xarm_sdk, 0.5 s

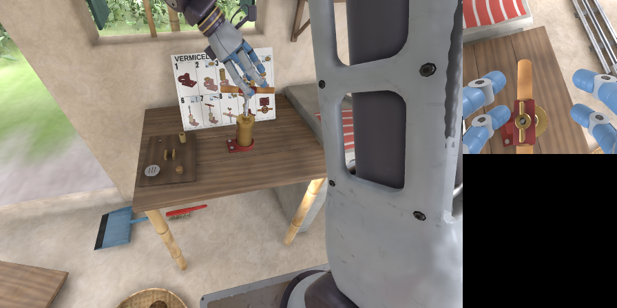R 788 5 325, -17 -62 -77, -96 27 0, 60, tips 19 -38 147, 18 38 146, -18 38 146, -18 -38 146. Camera 309 173 568, 68 -15 -72, -21 -98 0
arm.set_servo_cartesian([787.7, 5.0, 325.1, -180.0, -39.8, -105.5])
arm.set_gripper_position(402)
arm.move_thumb(18.6, -38.1, 146.6)
arm.move_index(18.4, 37.7, 146.5)
arm.move_middle(-18.4, 37.9, 146.4)
arm.move_ring(-18.4, -37.7, 146.4)

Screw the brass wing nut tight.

arm.set_servo_cartesian([759.2, 4.8, 324.2, -179.4, -39.3, -105.9])
arm.set_gripper_position(409)
arm.move_thumb(18.6, -38.4, 146.6)
arm.move_index(18.4, 38.3, 146.5)
arm.move_middle(-18.4, 37.1, 146.5)
arm.move_ring(-18.4, -37.6, 146.4)
